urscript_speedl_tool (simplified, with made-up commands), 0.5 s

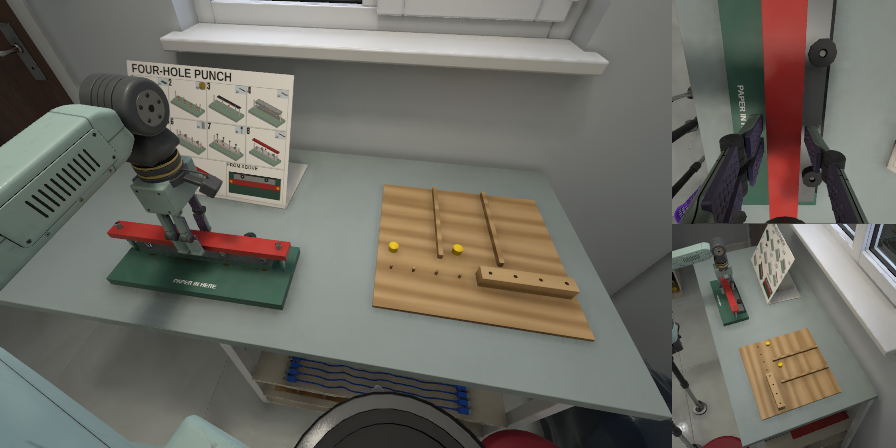R -259 408 356, 0 100 0, 16 0 99, 43. Base. Camera 505, 0 73 69, 100 0 0

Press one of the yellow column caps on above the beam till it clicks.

speedl(in_tool([-0.036, 0.010, -0.059, 0.00, 0.00, 0.00]), a=5)
rq_move(190)
set_base([0.000, 0.000, 0.000])
